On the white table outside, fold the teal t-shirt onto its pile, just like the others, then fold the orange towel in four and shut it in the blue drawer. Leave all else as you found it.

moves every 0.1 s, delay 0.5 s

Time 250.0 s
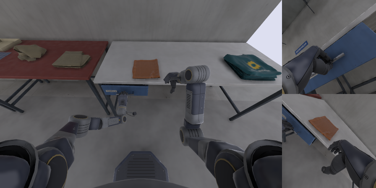C552 R545610350499600505482495598066t515507624i521587625m504587625r488588621l472590609e561622278 L468665379502543590498590457000t515461623i521450625m505452623r487449622l472446609e424612287 E500552

L501497487
hold
hold
Lm500506497
hold
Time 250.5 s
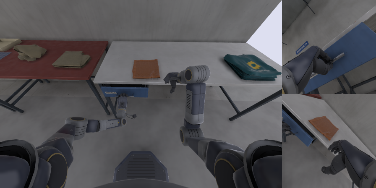C552 R545610350499600505482495598066t515507624i521587625m504587625r488588621l472590609e561622278 L468665373502543590498591458000t515461623i521450625m505452623r487449622l472446609e421612285 E500552

Le498507489
Le497513480
Le498515477
Le499516476
Le502516476
Le504515476
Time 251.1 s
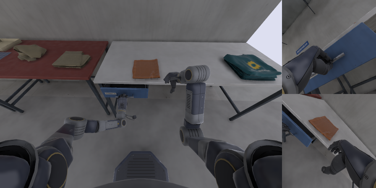C552 R545609350499600505482495598066t515507624i521587625m504587625r488588621l472590609e561622278 L468665372502542591498591458000t515461623i521450625m504452624r487449622l472446609e421612285 E500552

Le506514477
Lt506465480i497523488l502503499e508513478
Le510512478
Le511512479
Le512511480
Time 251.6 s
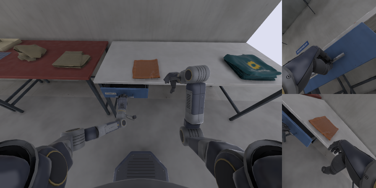C552 R545610350499600505482495598066t515507624i521587625m504587625r488588621l472590609e561622278 L468665372502543590498590457000t515461623i521450625m504452624r487449622l472446609e420619274 E500552

Le514510481
Le514508483
Le514508485
Le515507485
Le515506487
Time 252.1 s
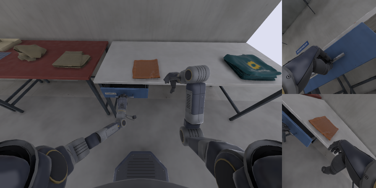C552 R545610350499600505482495598066t515507624i521587625m504587625r488588621l472590609e561622278 L467665372502543590498590457000t515461623i521450625m504452624r487449622l472445609e425626263 E500552

Le514505488
Le514505489
Le513504490
Le513503491
Le512502492
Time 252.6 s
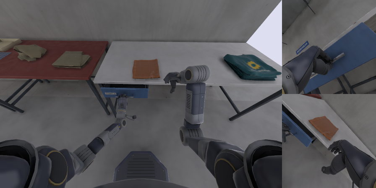C552 R545610350499600505482495598066t515507624i521587625m504587625r488588621l472590609e561622278 L467665372502543590498590457000t515461623i521450625m504452624r487449622l472445609e432630256 E500552

Le511502493
Lr502507497l501503499e510502493
L501498492e510502491
L501498483e509502483
L501498474
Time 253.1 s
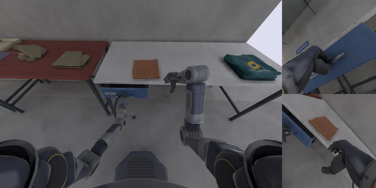C552 R545610350499600505482495598066t515507624i521587625m504587625r488588621l472590609e561622278 L467665372502542591498591458000t515461623i521450625m504452624r487449622l472445609e439632251 E500552

L501498470i497522488m501507495r501506497
L501498470
L502498470
L502498470
L502498470
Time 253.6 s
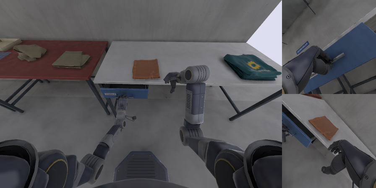C552 R545610350499600505482495598066t515507624i521587625m504587625r488588621l472590609e561622278 L467665369502542591498591458000t515461623i521450625m504452624r487449622l472445609e444633247 E500552

L502498470
L502498470e493497477
L502498470e491496478
L502498470e491495479
L502498470e490494480
